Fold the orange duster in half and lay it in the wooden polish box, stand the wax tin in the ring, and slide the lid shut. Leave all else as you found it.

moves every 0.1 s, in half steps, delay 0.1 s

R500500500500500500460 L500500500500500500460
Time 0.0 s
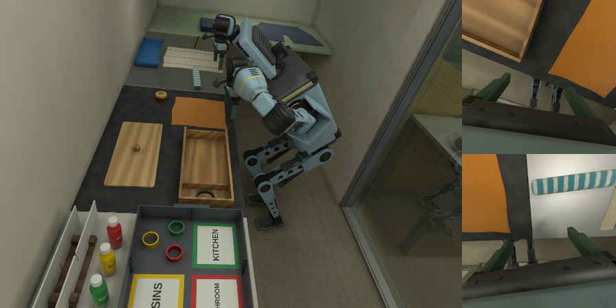C538 R510675660499600500475500597110e528652729 L529681553500600500475500597110e570647491

R498504494500494500460 L494504502500494500460
R494512487500486500460e482514489 L489510505500486500460
R486526473500470500460e470520478 L476522511500470500460
R478542456500452500463 L462534518500452500465
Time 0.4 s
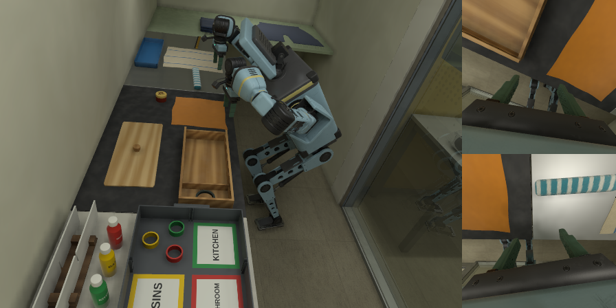C538 R509677658499600500468500595071e526653728 L527683554500600500468500595070e569647492

R475550445500440500500 L453542523500442500500
R473554439500436500500e465510460 L447546525500436500500
R473554437500434500500e466508456 L447546525501434502500
R471556438498434501500 L447546525501432502500
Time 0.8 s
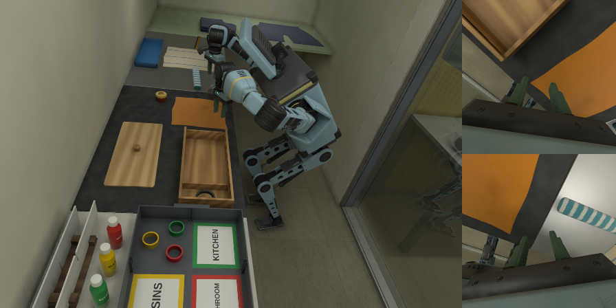C538 R503688646500600500430500572042e519657720 L517692559501600500430501572042e563648497

R471556440498434501500 L447546525500434500500e467500537
R471556440500434500500 L447548526500434500500
R473554439500436500500 L449544526499436502500
R474552441498438501500e473524452 L453542523499438502500
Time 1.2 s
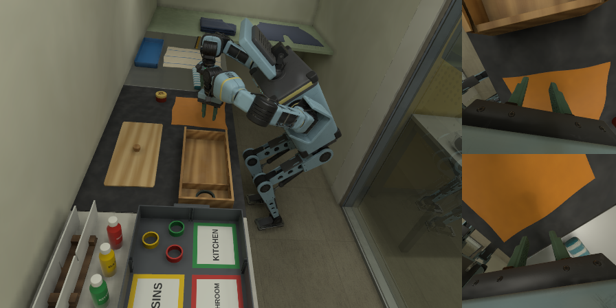C538 R497700633500600500404500530042e510662709 L505702565501600500404501529042e555649505

R478542454498448501500 L460534519501450502500
R485528471499464502500 L472524513501466502500
R493514483499482502500 L485512507501482502500
R498504494500494500500 L497506503500492500500
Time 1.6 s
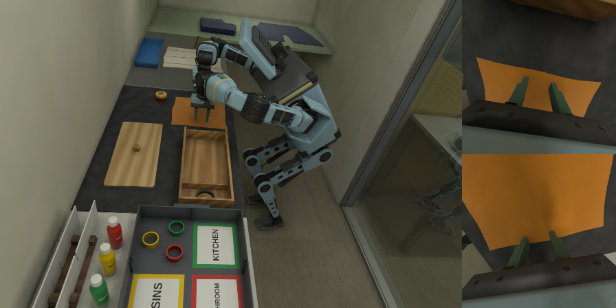C538 R493708624499600500400499496042e506666700 L498709568500600500400500497042e550651511

L500502500500498500500
R500500500 L500500500
hold
R502508499 L500506500
R502522499 L500518500
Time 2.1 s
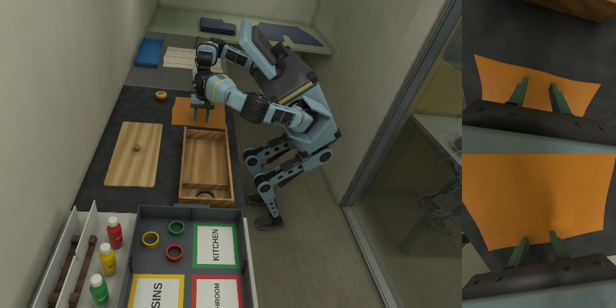C538 R493708624500600500400500495042e506667699 L498709568500600500400500495042e549651512

R502530499501500502500 L500526500502500499500
R500530500 L500526500
R500520500 L502518499
R500510500
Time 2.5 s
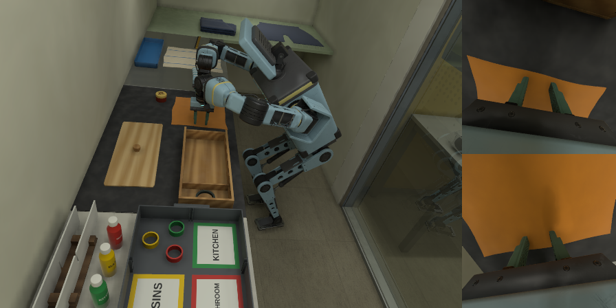C538 R493714623499600500400499495042e505669700 L497713568500600500400500495042e549654511

hold
hold
R500508500500500500494 L500506500500502500494
hold
R498508501500500500494 L500508500500500500494
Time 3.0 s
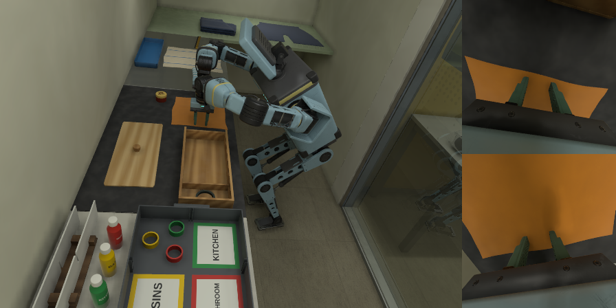C538 R493714623499600500400499495037e505670700 L498714568500600500400500495038e549654511

R498508501
R498508501500500500494 L498508499500500500494
hold
R498508501500500500494 L498508499500500500494
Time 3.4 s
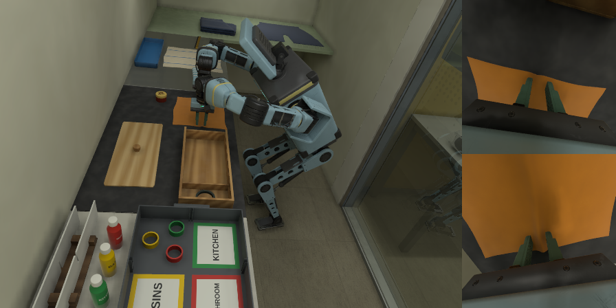C538 R494714623499600500400499495027e505670700 L498714568500600500400500495027e549654511

hold
R496508501500500500494 L498508499500500500494
hold
R496508501500500500494 L498508499500500500494
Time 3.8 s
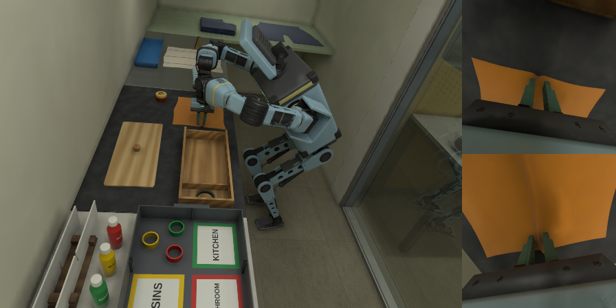C538 R494714623499600500400499495017e505670700 L498714568500600500400500495017e549654511

hold
R498508501500500500496 L496508499500500500496
hold
R498508501500500500497 L498508499500500500497
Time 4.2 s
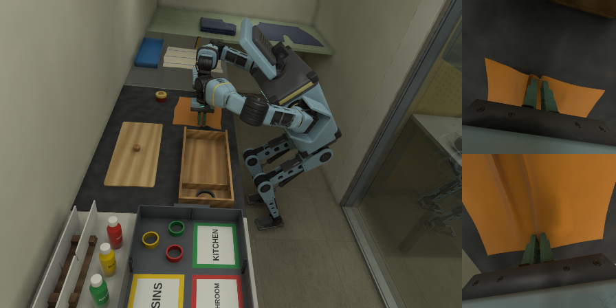C538 R494714623499600499400499495006e505670700 L498714568500600500400500495010e549654511

hold
R498508501
R498506501 L498506499
R498494501 L498494499
R498476501 L498476499e505484503
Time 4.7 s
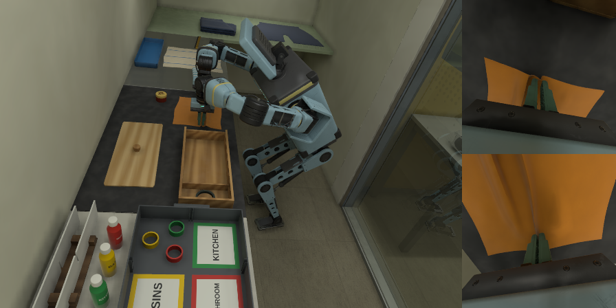C538 R494714623499600499400499495002e505670700 L498714568500600500400500495008e549654511

R498442501 L499444498e510470505
R500416500 L500416500500500500495e514458510
R502424499 L500422500e511466509
R500460500 L500462500
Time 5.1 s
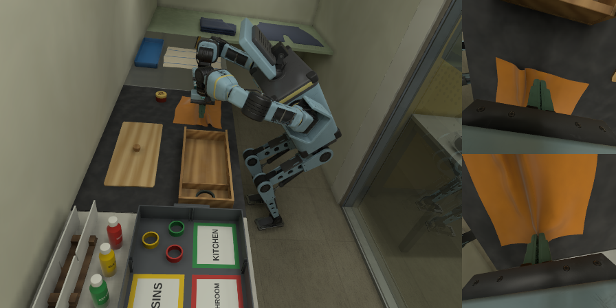C538 R493701623499600499400499495002e506665699 L498701568500600501400500495000e550648512

hold
hold
hold
L500500500500500500534
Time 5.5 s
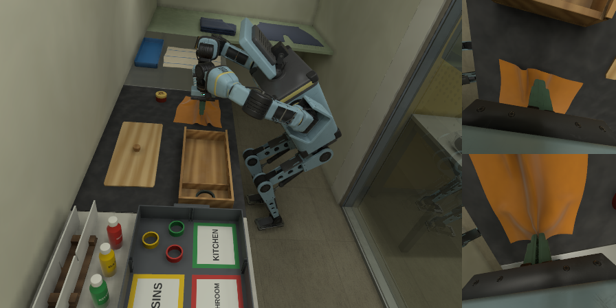C538 R493698623499600499400499495002e506662698 L498698568501600500400501495000e551646513

R500500500 L500500500
hold
hold
hold
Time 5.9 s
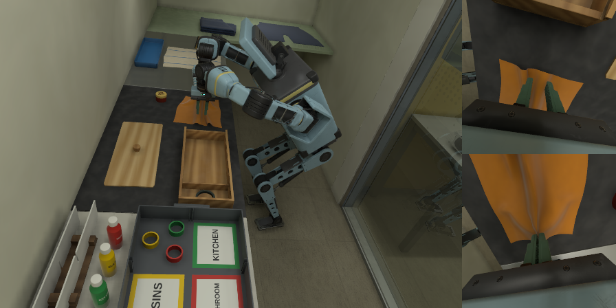C538 R493698623499600499400499495002e506662698 L498698568501600500400501495033e551646513

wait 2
L499508502
L499520509
L496536514
L495548516
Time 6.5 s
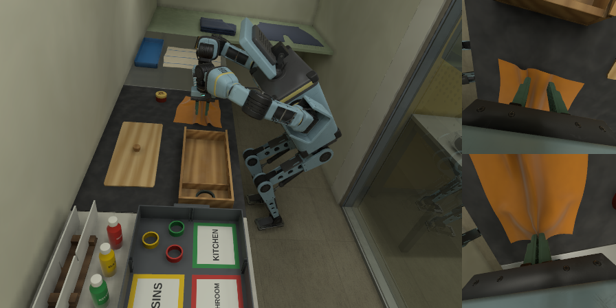C538 R493698623499600499400499495002e506662698 L497700569501600501400501495034e550647513

L497552511
L499550504
L500540500
L500528500
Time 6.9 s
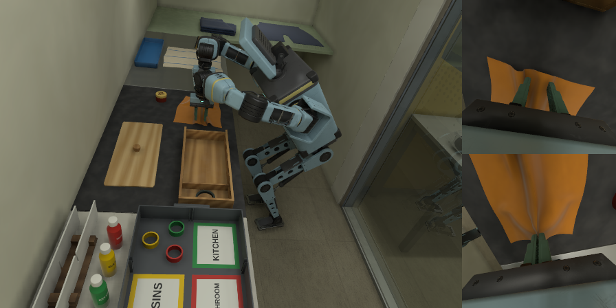C538 R493698623499600499400499495002e506662698 L497711571501600500400501495034e548652514

L501516502
hold
L500506500
hold
L500506500500500500494
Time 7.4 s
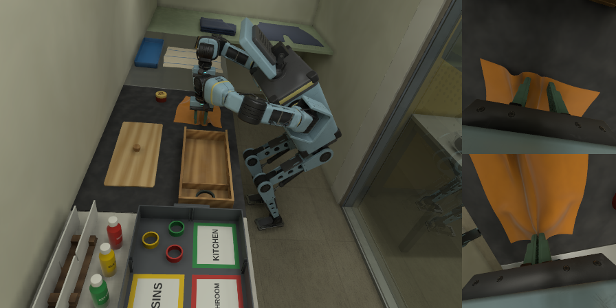C538 R493698623499600499400499495002e506662698 L497714571500600500400500495034e547654513

L500508500
L500508500500500500494
hold
L500510500500500500494
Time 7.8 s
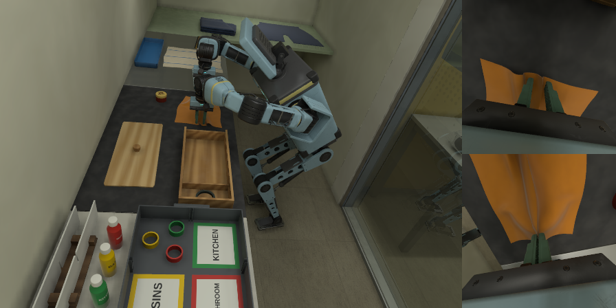C538 R493698623499600499400499495002e506662698 L497714571500600500400500495024e547654513

hold
L500510500500500500494
hold
L498510501500500500496
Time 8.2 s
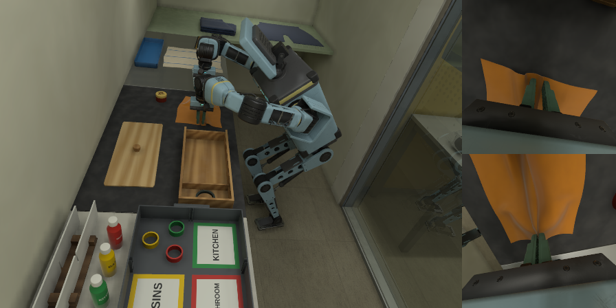C538 R493698623499600499400499495002e506662698 L497714571500600500400500495014e547654513

hold
L498510499502500499497
hold
L498510499500500500497
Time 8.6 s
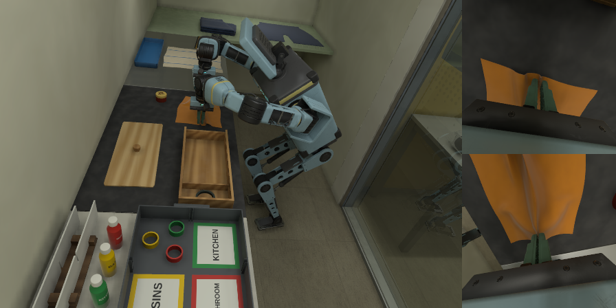C538 R493698623499600499400499495002e506662698 L497714572500600500400500495007e547654513

hold
L500510500
hold
L500510500500500500497
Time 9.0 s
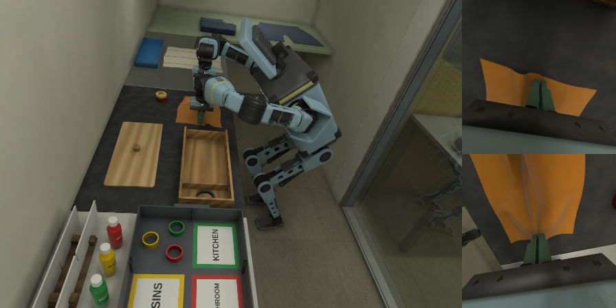C538 R493698623499600499400499495002e506662698 L497714572500600500400500495003e547654513

L500508500
R500492500 L500498500
R500480500 L500480500
R500460500 L500448500e510470505
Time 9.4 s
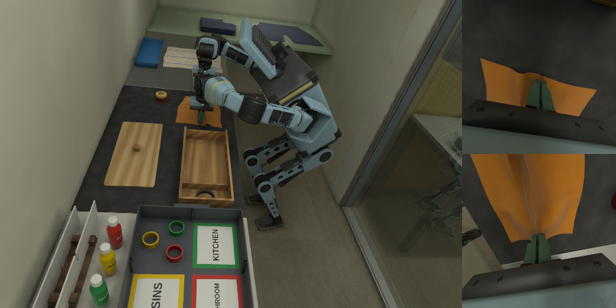C538 R493697623499600499400499495002e506662698 L497713572500600500400500495003e547654513

R500440500 L500418500
R500426500 L500404500
R499420498 L498402501
R498420494e510456478 L498402501499498498500
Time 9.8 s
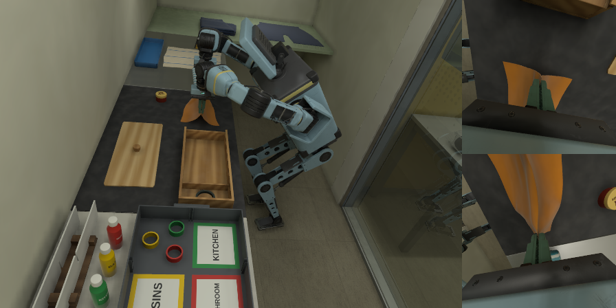C538 R493684623499600499400499495002e507657696 L497696571500600500400500495003e549647515

R501422489 L500402500
R506430471500504500500 L500402492500500500500e515460521
R510444449500506500500 L499406482e518460518
R511462432500506500500 L500422458500504500500
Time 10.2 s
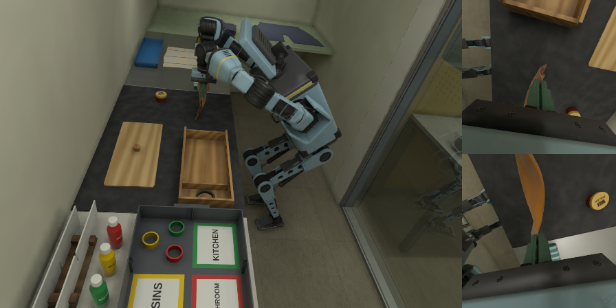C538 R494668619499600499400499497002e509648690 L497675571500600500400500495003e552639520

R513482425500508500500 L500444431500508500500
R513494421500508500500 L500468412500508500500
R513498419501508502500 L500486404500508500500
R513498419501508502500e513482427 L501496401498510501500
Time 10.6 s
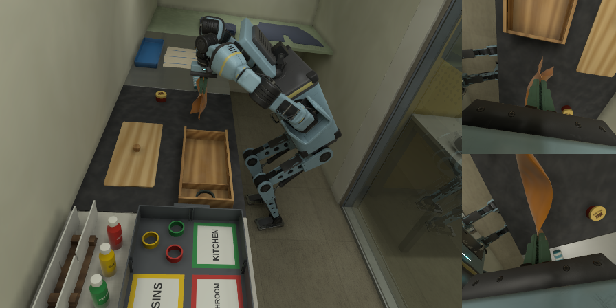C538 R497664603500600500400500502002e510643674 L497664555500600501400500500003e556635516

R515498420500508500500e517484426 L501498399498510501500
R516498422500508500500e520488427 L501498401498510501500
R513500425500508500500 L500500404499508498500
R509498441498506501500 L499498421500508500500
